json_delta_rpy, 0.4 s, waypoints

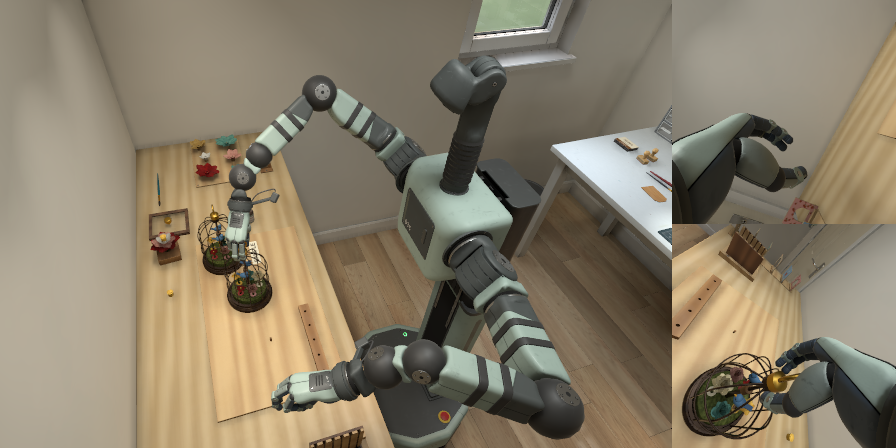R 551 -153 210, 0 0 -100, 45 90 0, 36, tips 13 15 104, 20 64 105, 6 64 105, -8 34 55. L 530 329 303, 42 2 -91, -88 27 -40, 32, tips 12 -17 104, 20 -62 105, 6 -62 105, -8 -33 55. Base. Camera 579 655 1113, -24 -66 -71, -95 30 4

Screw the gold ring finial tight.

{"right": {"position": {"x": 3.2, "y": -1.4, "z": -2.1}, "rotation": {"roll": 0.0, "pitch": 0.0, "yaw": 54.4}, "grip": 0.33, "thumb": {"thumb_x": 0.1, "thumb_y": 2.5, "thumb_z": 0.0}, "index": {"index_x": 0.0, "index_y": -2.0, "index_z": 0.0}, "middle": {"middle_x": 0.0, "middle_y": -2.0, "middle_z": 0.0}, "ring": {"ring_x": 0.0, "ring_y": 0.0, "ring_z": 1.0}}, "left": {"position": {"x": 1.6, "y": -0.7, "z": -0.7}, "rotation": {"roll": 0.1, "pitch": 0.1, "yaw": 0.0}, "thumb": {"thumb_x": 0.1, "thumb_y": 0.1, "thumb_z": 0.0}, "index": {"index_x": 0.0, "index_y": -0.1, "index_z": 0.0}, "middle": {"middle_x": 0.0, "middle_y": 0.1, "middle_z": 0.0}, "ring": {"ring_x": 0.0, "ring_y": 0.1, "ring_z": 0.0}}, "base": {"forward": 0.0, "left": -0.1, "turn_left": 0.0}}
